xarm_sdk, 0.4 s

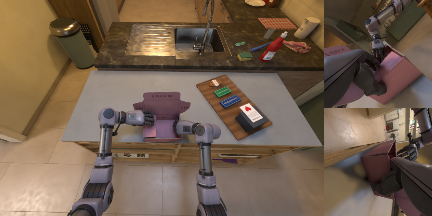R 554 -109 866, 64 9 -76, -15 99 -2, 5, tips 16 40 123, 22 60 125, 5 59 125, -12 57 122, -31 61 109. L 548 88 913, 22 -43 -88, 6 90 -43, 54, tips 15 -12 125, 24 -82 125, 5 -81 126, -14 -82 122, -35 -81 109. Base. Head 0 58. Camera 229 0 1597, 53 0 -85, 0 -100 0
right.set_servo_cartesian([554.3, -109.0, 866.5, -178.7, 40.4, -170.4])
right.set_gripper_position(43)
right.move_thumb(15.7, 39.6, 122.9)
right.move_index(21.6, 60.3, 125.1)
right.move_middle(5.0, 58.7, 125.2)
right.move_ring(-11.7, 57.5, 121.6)
right.move_little(-31.0, 60.8, 108.9)
left.set_servo_cartesian([548.3, 88.4, 913.2, -154.0, 12.9, -177.9])
left.set_gripper_position(479)
left.move_thumb(14.6, -12.5, 124.6)
left.move_index(23.7, -81.9, 125.0)
left.move_middle(5.0, -81.3, 125.5)
left.move_ring(-13.9, -81.6, 121.7)
left.move_little(-35.2, -81.0, 109.4)
base.move(0.0, 0.0, 0.0)
head.move(0.0, 58.0)

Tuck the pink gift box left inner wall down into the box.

right.set_servo_cartesian([553.7, -108.3, 865.3, -178.9, 40.3, -170.5])
right.set_gripper_position(0)
right.move_thumb(17.6, 49.7, 119.6)
right.move_index(21.7, 55.2, 123.4)
right.move_middle(5.0, 55.3, 123.8)
right.move_ring(-11.7, 55.9, 120.7)
right.move_little(-31.2, 60.2, 108.9)
left.set_servo_cartesian([546.6, 86.7, 896.3, -161.7, 12.7, -177.7])
left.set_gripper_position(475)
left.move_thumb(14.7, -12.6, 124.7)
left.move_index(23.5, -82.4, 125.1)
left.move_middle(5.0, -81.6, 125.5)
left.move_ring(-13.9, -81.4, 122.1)
left.move_little(-35.1, -81.1, 109.3)
base.move(0.0, -0.1, 0.0)
